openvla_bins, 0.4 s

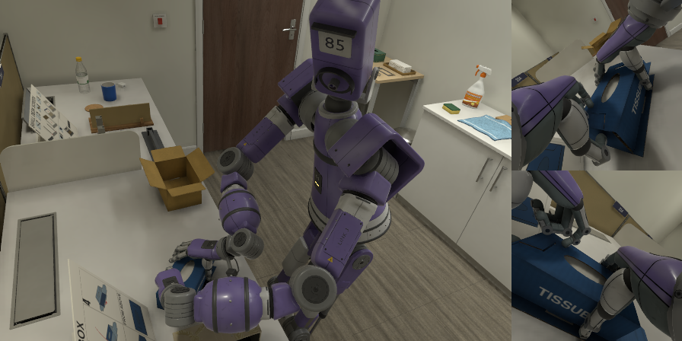R -190 293 1120, -36 70 61, -88 -47 2, 96, tips 11 -8 124, 22 113 121, 4 104 126, -11 110 120. L -223 338 1024, -18 64 75, 38 75 -55, 33, tips 16 -13 109, 16 -79 109, 6 -43 74, -10 -40 66. Base. Camera 1769, 8 -82 -57

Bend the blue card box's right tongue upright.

128 118 122 118 144 97 255 129 127 127 128 128 128 128 128 128 128 128 128 128 130 130 128 128 128 89 128 128 128 128 128 128 128 128 128 128 128 128 128 128 128
